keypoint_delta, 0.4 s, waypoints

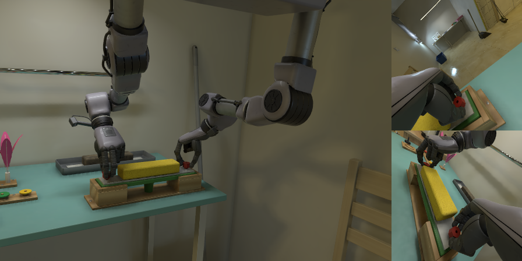R -8 338 1078, -5 100 7, -94 -7 34, 21, tips 14 29 124, 22 65 125, 5 65 125, -12 43 56, -28 40 50. L -247 337 931, 8 100 -3, -54 7 84, 21, tips 15 -28 124, 22 -64 126, 5 -64 125, -12 -43 55, -28 -40 51. Base. Camera 431, 1 20 98, 100 -7 0

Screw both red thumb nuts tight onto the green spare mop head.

R503487505504501515482500471t500494500i500505500m500506500r500499503l500499503 L500488495479501500524500521t500505500i501492500m500494500r500501503l500501502
